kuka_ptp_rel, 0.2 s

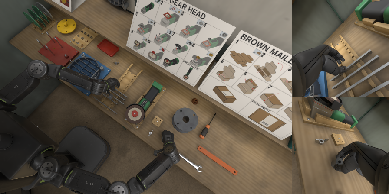R joints 95 80 -105 63 129 -60 -64, 494 -554 28, 0 0 -100, 82 58 0, 17, tips 13 22 105, 20 51 106, 6 53 105, -8 35 48, -18 34 43. L joints 101 -4 -106 74 67 -70 85, 576 -119 64, 0 1 -100, -100 0 0, 14, tips 13 -26 104, 20 -52 106, 5 -52 105, -8 -34 56, -18 -33 50. Torso joints 612. Base. Camera 346 -504 1013, 29 18 -94, 57 -82 2

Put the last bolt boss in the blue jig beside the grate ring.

R: PTP_REL {A1 0.09, A2 0.13, A3 0.03, A4 0.24, A5 -0.16, A6 -0.01, A7 0.18}
R: GRIP(2.6)
